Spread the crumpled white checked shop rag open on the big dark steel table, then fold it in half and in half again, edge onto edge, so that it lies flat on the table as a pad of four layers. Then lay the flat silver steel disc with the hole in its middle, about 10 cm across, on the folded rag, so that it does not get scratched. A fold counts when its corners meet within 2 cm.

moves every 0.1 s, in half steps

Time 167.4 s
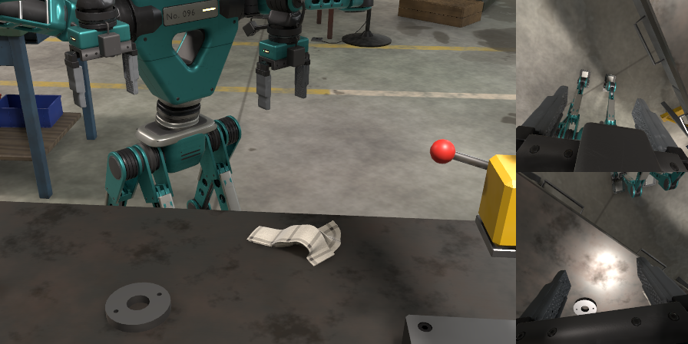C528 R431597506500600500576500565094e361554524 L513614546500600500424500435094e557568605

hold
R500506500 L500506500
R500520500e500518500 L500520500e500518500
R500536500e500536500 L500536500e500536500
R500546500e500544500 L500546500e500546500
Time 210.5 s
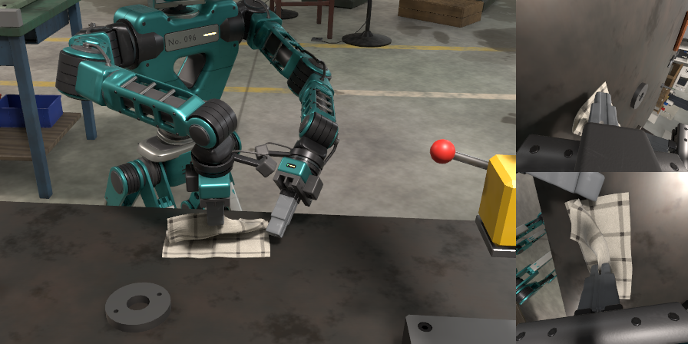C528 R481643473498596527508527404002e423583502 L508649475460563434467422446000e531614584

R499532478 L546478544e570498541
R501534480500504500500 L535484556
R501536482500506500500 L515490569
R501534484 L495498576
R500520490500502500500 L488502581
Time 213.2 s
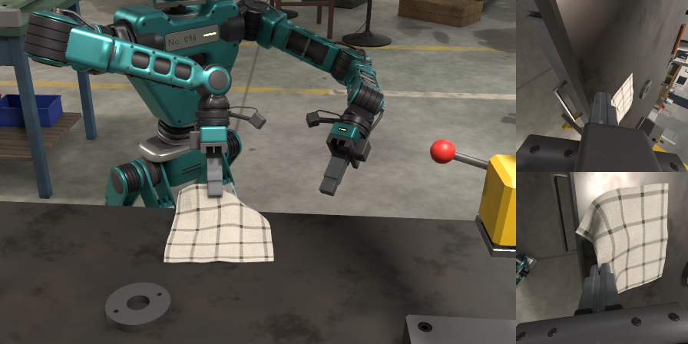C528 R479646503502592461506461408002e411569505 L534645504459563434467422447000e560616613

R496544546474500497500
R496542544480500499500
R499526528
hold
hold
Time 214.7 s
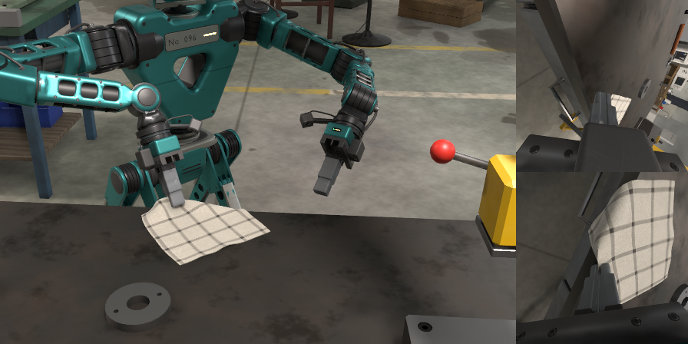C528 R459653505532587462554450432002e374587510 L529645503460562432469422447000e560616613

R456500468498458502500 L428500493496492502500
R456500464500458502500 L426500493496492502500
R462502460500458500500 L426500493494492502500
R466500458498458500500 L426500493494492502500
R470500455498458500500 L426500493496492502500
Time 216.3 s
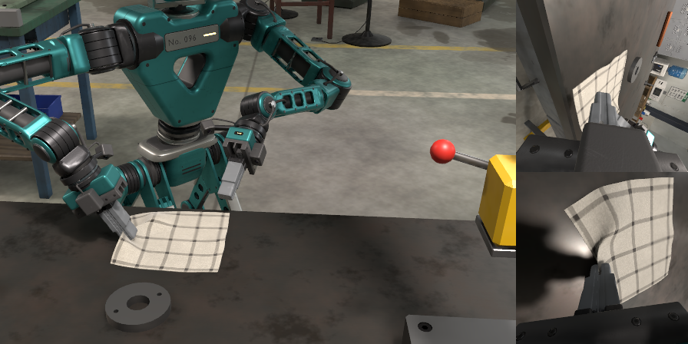C528 R442653478550586498586450496002e356595523 L484645499470553421482415450000e546626600

R500500500499500474500 L492524492500502500500
R498502500499502470500 L488528493500504500500
R498500502497502470500 L490528492
R498500502497502470500 L492528496500502500500
R498500500499502472500 L496524498
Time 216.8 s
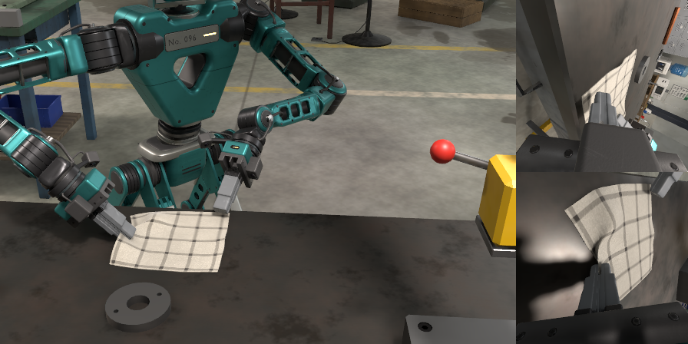C528 R442654478571570495570429496002e350598530 L482652498468553421481415451000e543629600

R498500498499502482500 L500514500
hold
L500504500
hold
R502498500502500502500
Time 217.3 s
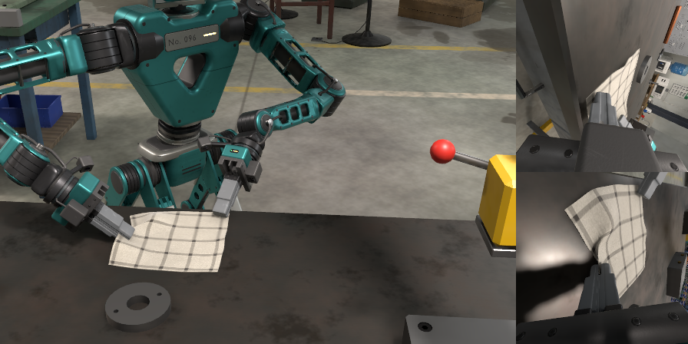C528 R442654478576564494564423495002e349599531 L481654497468553421480415451000e542630600

R504488500511508518500
R506476502520516533500
R512468499520520541500
R518466497518522545500
R526464497514518547500
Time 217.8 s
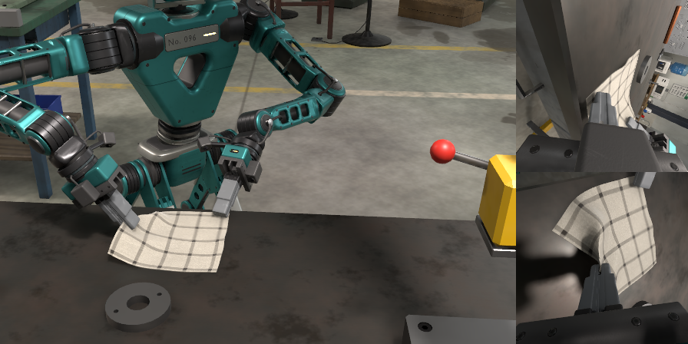C528 R444647478553585496582447476002e356595523 L481654497468553421480415451000e542630600

R532464497510512550500e575452436
R538468496504508552500
R544472496502504552500
R550484498504502550500
R554490498504500550500
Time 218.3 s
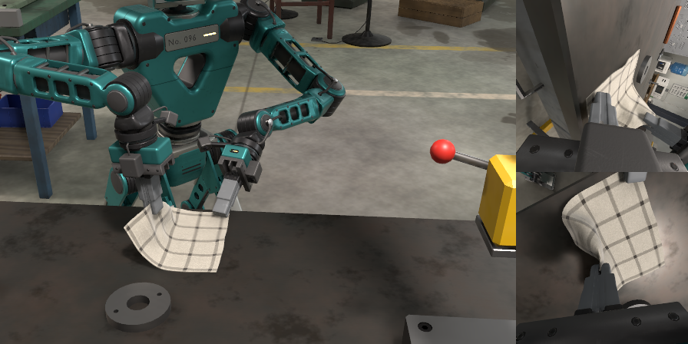C528 R455639477507600499594493468002e384581506 L481654497468553421480415451000e542630600

R556498497502498548500
R556506497502494544500
R558516499504490534500
R558524499505486524500
R550536498505480512500
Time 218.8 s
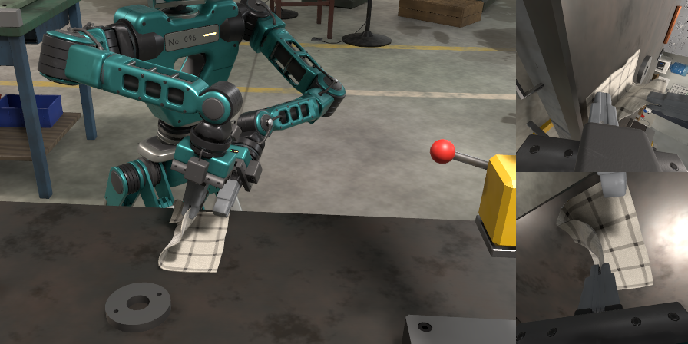C528 R471641477471596501592529475002e420577503 L481654497468553421480415451000e542630600

R542546496506478504500
R532548497508478500500
R524544499506478500500
R512526499504486498500
hold
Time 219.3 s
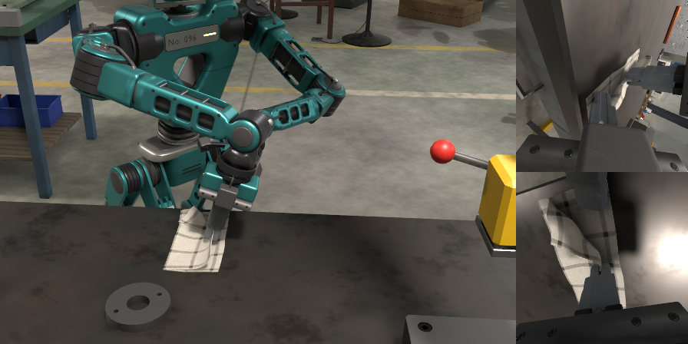C528 R479652476469595501595531494002e430584503 L481654497468553421480415451000e542630600

R498500500500500500500
hold
R500500500
hold
hold
R500500500500500500524 L510484510
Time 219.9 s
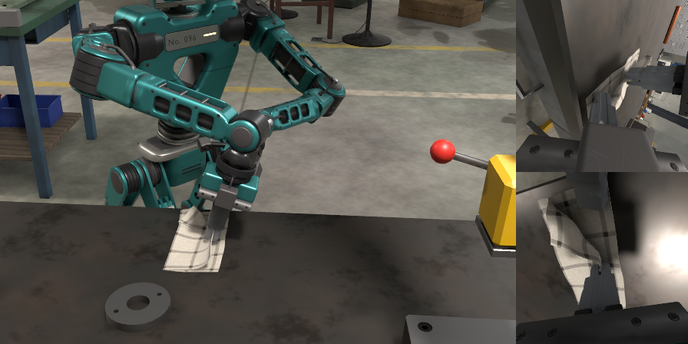C528 R479652476469595501595531494002e429584503 L482653498468553421480415451000e542630600

L525468519e531476513
R500500500 L557466517
R502496500 L587478512
R508476500500502500500 L600484507
R512454499500508498500 L600484507
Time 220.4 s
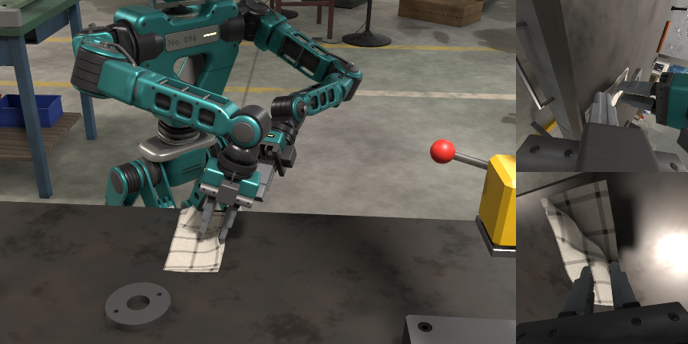C528 R480648476469595501595531492026e430583504 L502647501468553421480415451000e554623608

R504456504498528492500 L601482509e542462540
R492468506495550488500 L603484509
R480482507495566484500e450482492 L602486507
R476492507495576482500 L594488508
R472496509497582482500 L558492505
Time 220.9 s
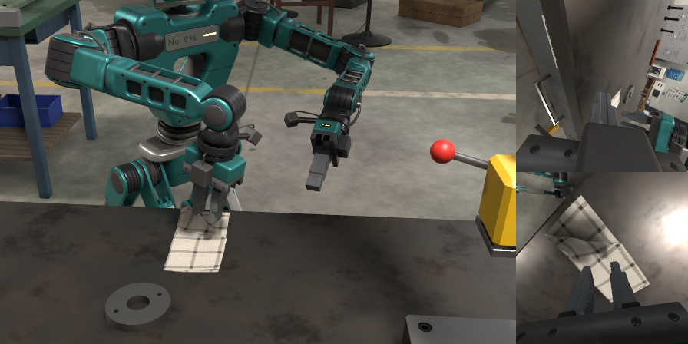C528 R476642478486598510579517441026e419578502 L529642504468553421481415451000e563615618

R470498511501586484500
R468498511505586486500
R468498509509586488500
R470500509513588487500e428504507
R470502509518588489500 L500500500
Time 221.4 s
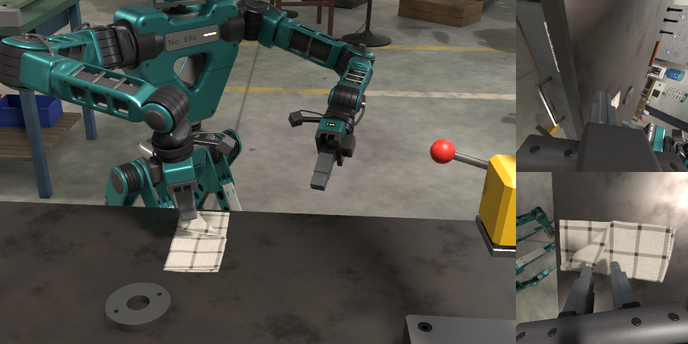C528 R468642481512597519511518402026e398579503 L529642504468553421480415451000e563615619

R470504511522586491500
R468508511526584493500
R470510509532582495500
R470512509536582494500
R470514509536580494500
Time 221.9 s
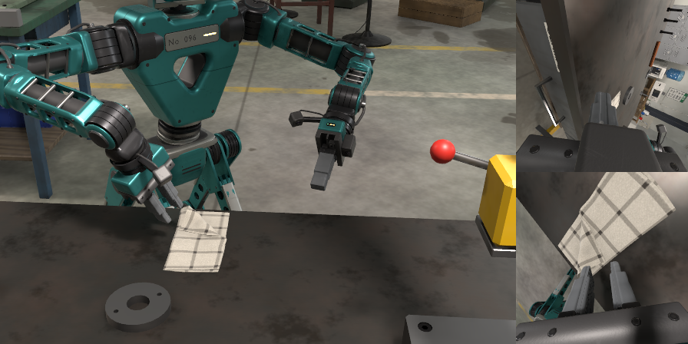C528 R459644484537589527441545432026e379585508 L529642504468553421480415451000e563615619

R470514509534574496500
R482508507522546497500
hold
hold
hold
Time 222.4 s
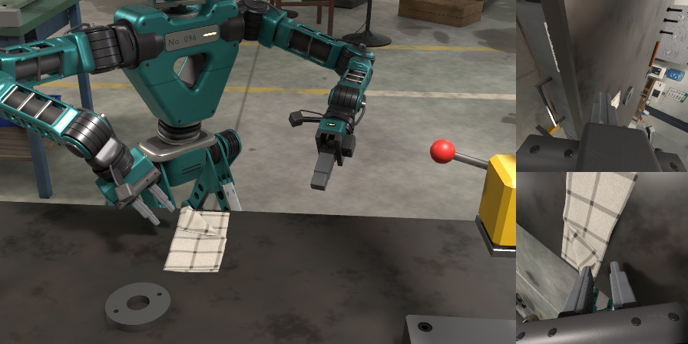C528 R456646485546585526427553457026e371589512 L529642504468553421480415451000e563615619

R502510498500500500474e508494496
R504520496
R506524496
R506526496
R508522500
